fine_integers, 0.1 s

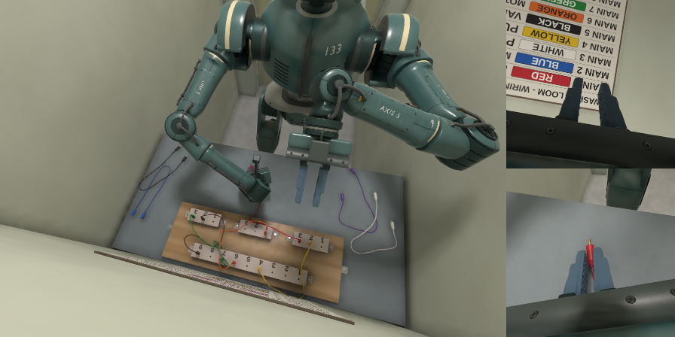R 293 -136 43, -64 -31 -70, -44 90 1, 9. L 511 58 450, 82 0 -57, 0 100 1, 22. Base. Camera 676 19 906, -41 -16 -90, -24 97 -6
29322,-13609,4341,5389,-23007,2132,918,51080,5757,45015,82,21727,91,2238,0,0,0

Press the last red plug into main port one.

31743,-11984,8733,5943,-24016,1437,5,51062,5755,45027,81,21725,91,2238,-7,-3,-3
